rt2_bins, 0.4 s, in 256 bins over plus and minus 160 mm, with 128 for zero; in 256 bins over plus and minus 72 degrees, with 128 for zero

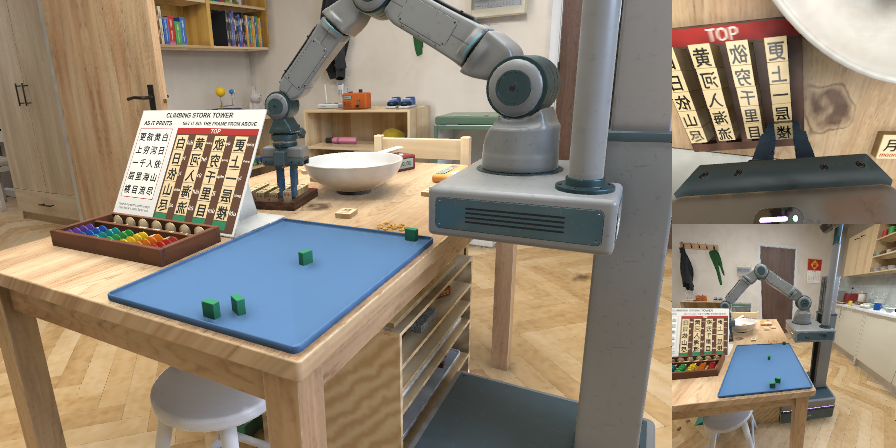R 643 5 43, 1 0 -100, -98 -22 -1, 23. Base. Camera -159 1058 334, 51 -81 -28, -85 -52 -5

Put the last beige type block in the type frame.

0 128 127 125 128 128 128 225 128 128 128
